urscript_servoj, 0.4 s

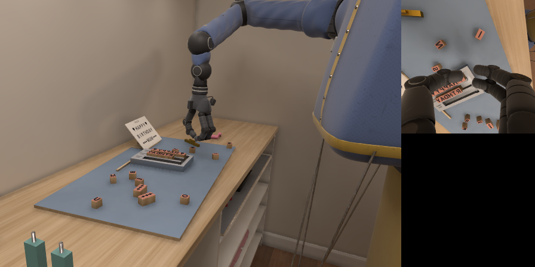R joints 101 48 -119 129 -69 -7 26, 569 -245 105, 2 1 -100, -79 62 -1, 17, tips 0 -21 159, 15 19 160, -15 19 160. Torso joints 801. Base. Camera 328 868 455, 19 -94 -28, -98 -21 5
servoj([1.7715, 0.8401, -2.0738, 2.2494, -1.2003, -0.1288, 0.4483])
rq_move(226)
set_thumb([0.000, -0.021, 0.159])
set_index([0.015, 0.019, 0.160])
set_middle([-0.015, 0.019, 0.160])
set_torso([0.801])
set_base([0.000, 0.000, 0.0000])

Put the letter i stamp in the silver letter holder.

servoj([1.7244, 0.9595, -2.1088, 2.3430, -1.2033, -0.2256, 0.8240])
set_base([0.000, 0.000, 0.0010])
